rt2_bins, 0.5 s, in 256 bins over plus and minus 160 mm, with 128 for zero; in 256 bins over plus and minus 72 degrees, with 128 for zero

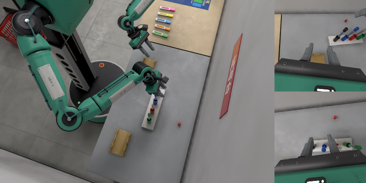R 635 -129 1062, 49 11 -86, 21 -98 0, 40. L 480 53 1075, 70 -10 -70, -14 -99 0, 40. Base. Camera 758 -580 2142, -21 34 -92, 90 43 -4

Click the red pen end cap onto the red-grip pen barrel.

0 182 101 86 128 128 98 163 128 128 128 128 128 128 163 128 128 128
